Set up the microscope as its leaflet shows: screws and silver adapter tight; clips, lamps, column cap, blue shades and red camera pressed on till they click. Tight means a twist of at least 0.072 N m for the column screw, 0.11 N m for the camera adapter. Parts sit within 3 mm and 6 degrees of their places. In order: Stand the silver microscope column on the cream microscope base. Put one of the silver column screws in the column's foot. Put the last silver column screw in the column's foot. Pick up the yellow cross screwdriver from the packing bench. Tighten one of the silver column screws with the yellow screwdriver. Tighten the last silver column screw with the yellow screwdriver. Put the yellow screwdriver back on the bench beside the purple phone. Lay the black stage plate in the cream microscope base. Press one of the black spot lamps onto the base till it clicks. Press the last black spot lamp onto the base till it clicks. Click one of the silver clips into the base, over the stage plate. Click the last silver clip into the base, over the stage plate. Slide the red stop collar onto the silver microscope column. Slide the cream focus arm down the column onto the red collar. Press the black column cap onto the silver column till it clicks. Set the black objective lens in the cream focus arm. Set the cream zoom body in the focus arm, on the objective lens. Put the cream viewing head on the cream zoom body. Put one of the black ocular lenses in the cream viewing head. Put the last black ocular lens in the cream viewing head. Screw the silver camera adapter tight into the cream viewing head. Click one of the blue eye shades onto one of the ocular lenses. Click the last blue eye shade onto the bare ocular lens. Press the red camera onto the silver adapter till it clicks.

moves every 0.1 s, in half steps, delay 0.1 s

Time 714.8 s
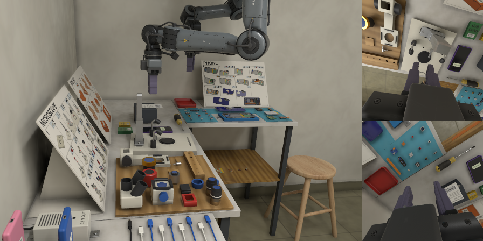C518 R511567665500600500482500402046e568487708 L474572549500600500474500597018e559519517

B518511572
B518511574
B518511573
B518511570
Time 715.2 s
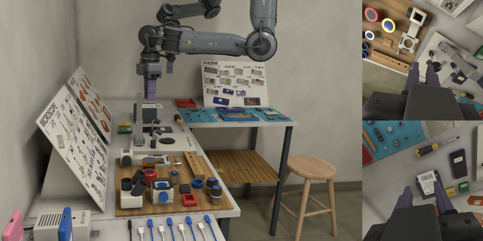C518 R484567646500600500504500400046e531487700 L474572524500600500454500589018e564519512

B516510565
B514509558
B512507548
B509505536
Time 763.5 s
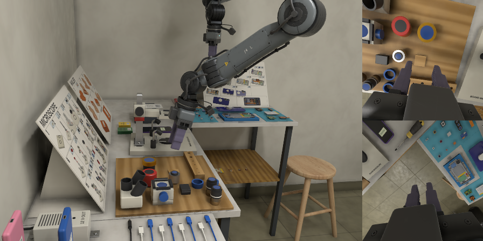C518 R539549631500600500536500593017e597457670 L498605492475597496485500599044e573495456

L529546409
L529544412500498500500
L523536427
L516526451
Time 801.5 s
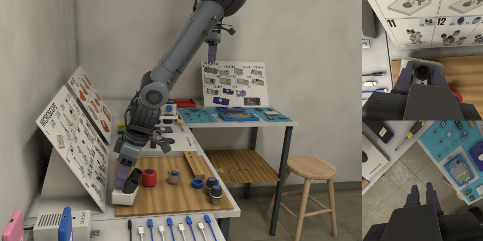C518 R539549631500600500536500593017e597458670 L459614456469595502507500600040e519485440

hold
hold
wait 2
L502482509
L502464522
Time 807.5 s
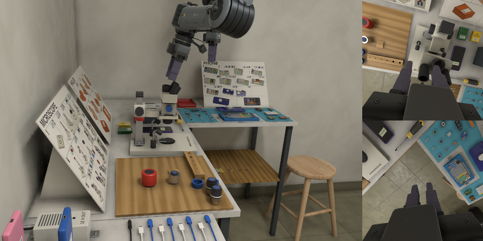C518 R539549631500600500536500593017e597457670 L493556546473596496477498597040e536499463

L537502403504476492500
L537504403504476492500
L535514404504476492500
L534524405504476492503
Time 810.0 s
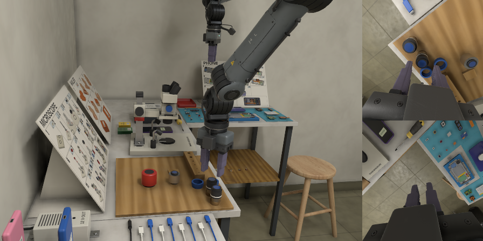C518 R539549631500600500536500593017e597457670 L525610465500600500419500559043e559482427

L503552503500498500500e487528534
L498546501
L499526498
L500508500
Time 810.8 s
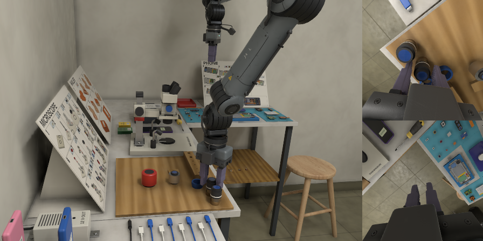C518 R539549631500600500536500593017e597457670 L525621465500600500419500558043e557488433

hold
L500500500500500500490
L500500500500500500490
L500500500500500500490
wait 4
L501482502
L501466507498502501500
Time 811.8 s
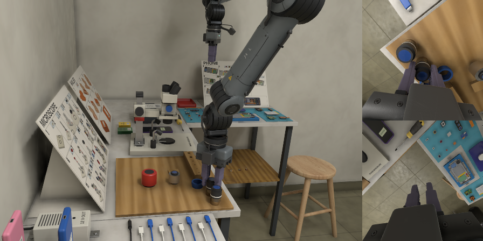C518 R539549631500600500536500593017e597457670 L525621465500600500419500558031e557488433

L499464524498506504500
L498466545497510505500
L500460570496516508500
L500454585493520511500e495502504
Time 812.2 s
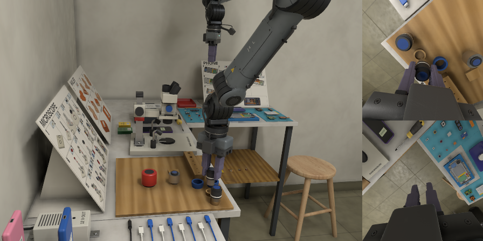C518 R539549631500600500536500593017e597457670 L525612472497600498422499563031e559485430

L498452592492520512500e486508509
L496450593493520513500e481512515
L498450592494520512500e475516520
L499450594494520512500e465520526
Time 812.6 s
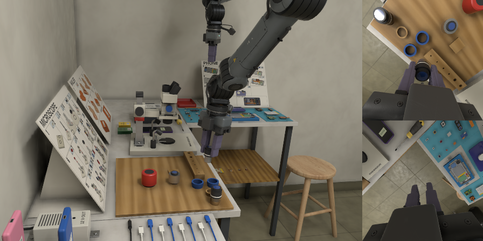C518 R539549631500600500536500593017e597457670 L525601492487599494433496574031e555487433

L496450593494520512500e452524536
L496450593492522512500e440524546
L493450596492522512500e429526558
L492450594493520513500e419522568
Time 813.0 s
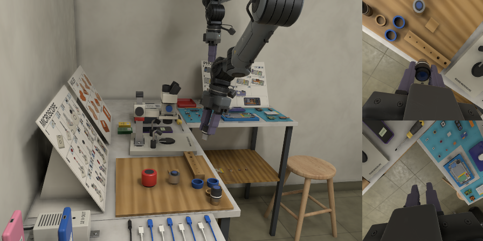C518 R539549631500600500536500593017e597458670 L524590513477597492447495584031e542493442

L489448594494520512500e415516577
L485448592493520511500
L482450592492520512500
L482450592492522512500
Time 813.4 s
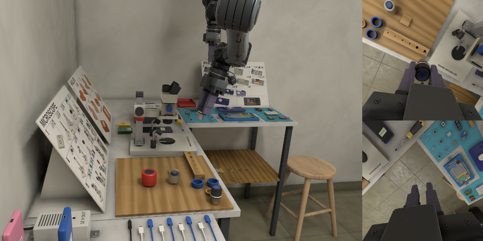C518 R539549631500600500536500593017e597457670 L520579533467594491461494592031e524495461

L482448592493522511500
L482448592493520511500
L480450593494520512500
L475450593494520512500
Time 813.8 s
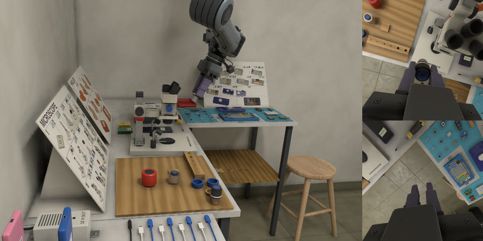C518 R539549631500600500536500593017e597457670 L516568554457590492476497597031e514493480

L464452583493518511500
L453460569495516509500
L449474544498510507500
L454486519500506503500
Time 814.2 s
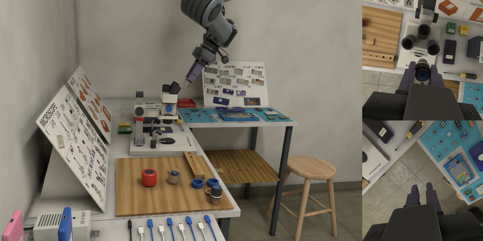C518 R539549631500600500536500593017e597457670 L507558570449586495489500599031e511491491

L473496504
L489500499
L500500500
hold
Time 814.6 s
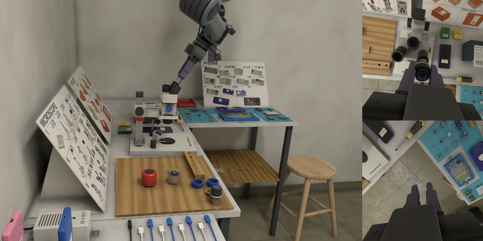C518 R539549631500600500536500593017e597457670 L502557571449586495491500600031e510491490

hold
hold
L496504501
L492508499
L493508498
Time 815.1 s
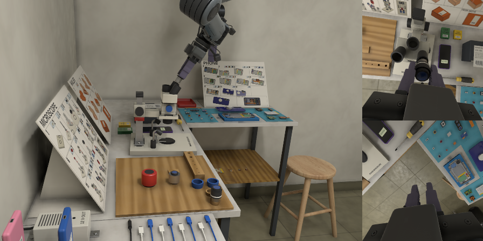C518 R539549631500600500536500593017e597457670 L501558572449586496491500600031e511491490

L496508498
hold
L500502500498500501500
hold
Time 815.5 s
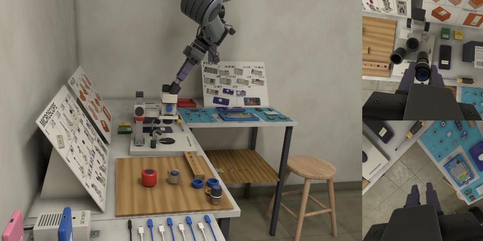C518 R539549631500600500536500593017e597457670 L501559571448586495491500600031e511491490

hold
L494510499
L487520500
L489520499
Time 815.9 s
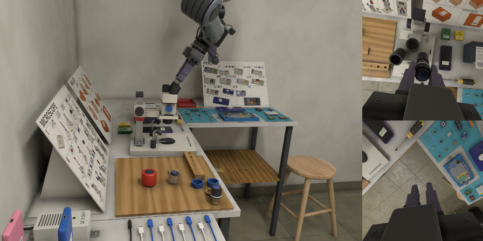C518 R539549631500600500536500593017e597457670 L499561571448585495491501600031e512492490

L492512499
L494506499
hold
hold
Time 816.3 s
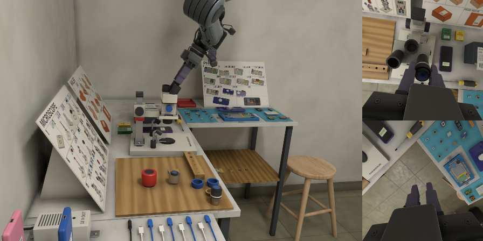C518 R539549631500600500536500593017e597457670 L498563571448585495491500600031e513492490

L499502498500500500510
L499502498500500500508
hold
hold
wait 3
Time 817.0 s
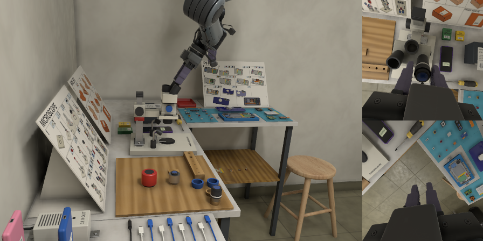C518 R539549631500600500536500593017e597457670 L498563571448585495491500600039e513492490

hold
L513478503
L524460501
L525464493500500497500
L519478476499498496500
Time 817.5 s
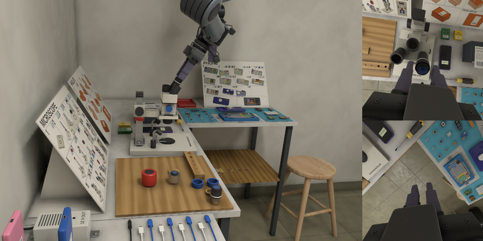C518 R539549631500600500536500593017e597457670 L502557571449586495491500600039e510491489

L518492449501498494500
L516502425502498490500
L518508405501498486500
L519510397501498486500
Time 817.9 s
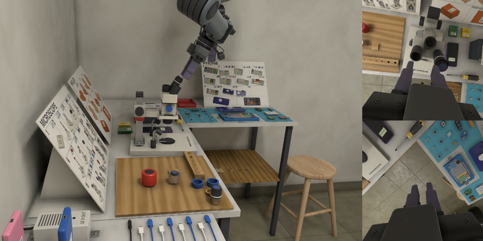C518 R539549631500600500536500593017e597457670 L506557556455589496489500599039e509490474

L519510394500498487500
L519508394500498487500
L521510396501498486500
L522512394501498486503
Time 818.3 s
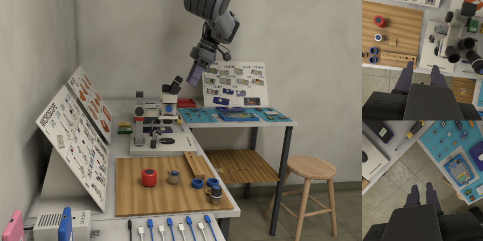C518 R539549631500600500536500593017e597457670 L511559532465594496488500599039e515488450

L522518400503498487500
L518526408501498489500e601478400
L518534411501498489500e613474413
L516540415502500490500e617472431
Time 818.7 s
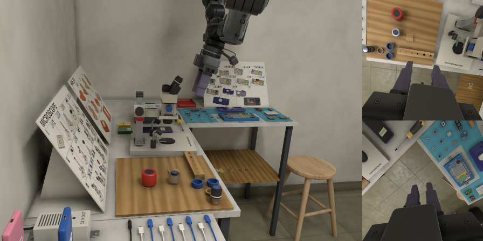C518 R539549631500600500536500593017e597457670 L515564512474597497487500599042e537483429

L516550415502500490500e612472450
L514560416500498490500
L513566415500498490500
L516568415501498489500
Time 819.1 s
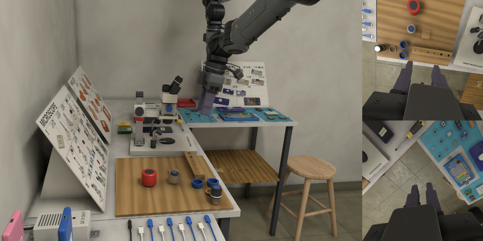C518 R539549631500600500536500593017e597457670 L519577493482598498486500599042e557478421

L517568414501498489500
L516566418502498490500e508486488
L516566418501498489500e498490491
L517566416501498489500e496496495
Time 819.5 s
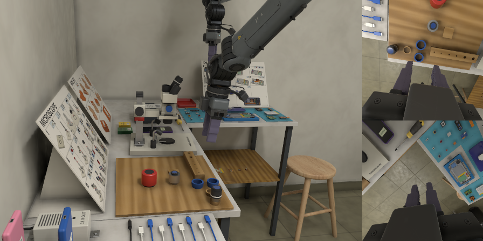C518 R539549631500600500536500593017e597457670 L523592475490600499485500599042e561475419

L517566419501498489500
L514566419501500489500
L513556430501500492500
L511542447501498494500
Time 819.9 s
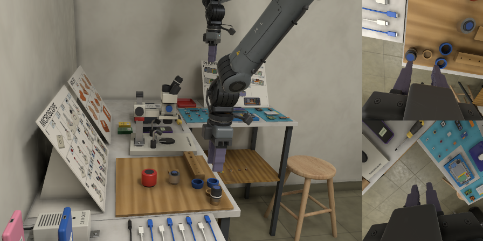C518 R539549631500600500536500593017e597458670 L527606457498600500484500599042e559476419

L508526468502498496500
L501510486500500497500
L500502497
hold
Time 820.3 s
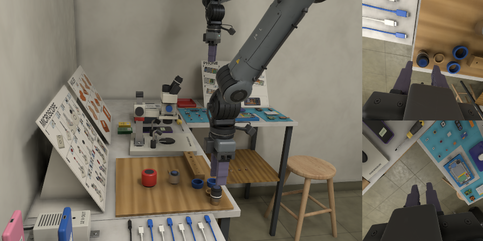C518 R539549631500600500536500593017e597458670 L528609453500600500484500599042e559477420

hold
hold
L497524500
L497548500
L498554501
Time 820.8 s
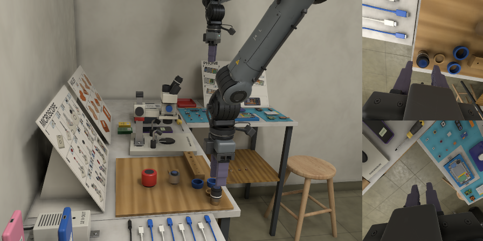C518 R539549631500600500536500593017e597458670 L527613453500600500484500599042e558480424

L500546500
L499526498
L500508500
hold
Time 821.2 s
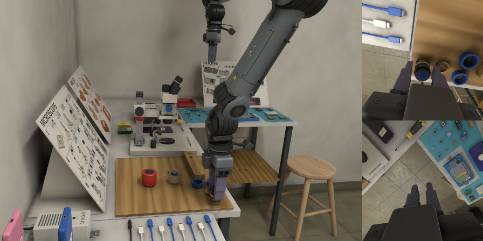C518 R539549631500600500536500593017e597458670 L527621453500600500484500599042e557484429

L500500500500500500460
L500500500500500500460
L500500500500500500460
hold
hold
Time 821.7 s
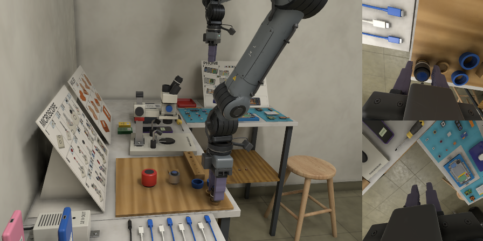C518 R539549631500600500536500593017e597458670 L527621453500600500484500599032e557484429

L500500500500500500468
hold
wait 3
L500482500
L499466506
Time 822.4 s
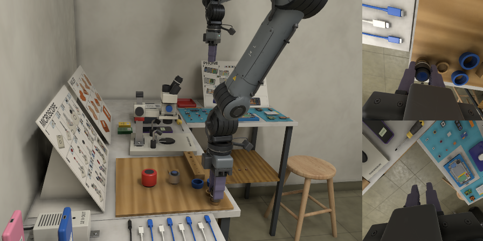C518 R539549631500600500536500593017e597458670 L527619453500600500484500599031e557484428

L499462521501500504500
L498466545499500508500
L499462568498502510500e512492493
L499456584499502511500e512496498
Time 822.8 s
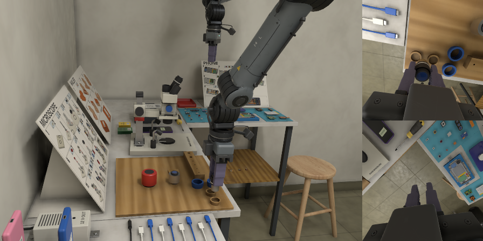C518 R539549631500600500536500593017e597458670 L527611462495600499484500599031e560480424

L497452588499502514500e513500503
L499450591499502514500
L498448592499502514500
L498450592499502514500
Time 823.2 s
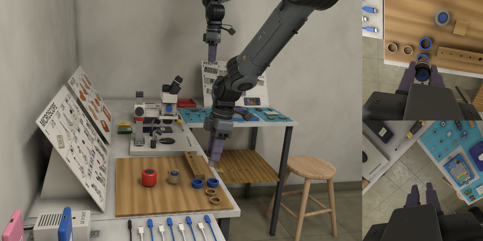C518 R539549631500600500536500593017e597458670 L526600482485599498486500599031e563481426

L496450591499502514500
L495450592499502514500
L491450590499500514500e471532537
L489448591499500514500
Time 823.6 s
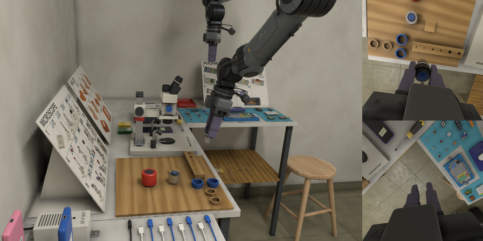C518 R539549631500600500536500593017e597458670 L525589502475597497487499599031e560487433

L486448591499502514500
L485450589499502514500
L481450588497500515500
L481450585496500514500
